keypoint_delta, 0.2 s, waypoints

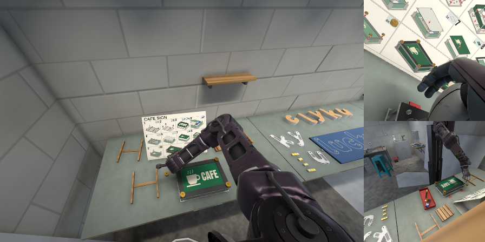R -35 677 379, 1 100 0, 9 0 100, 38, tips 13 14 104, 20 64 105, 5 65 105, -8 34 56, -18 33 50. Base. Head -28 42. Camera 1606, 0 67 74, 100 0 0

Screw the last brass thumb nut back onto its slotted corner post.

R463526493516499497481500504t500501500i500500500m500500500r500500500l500500500 B500500500
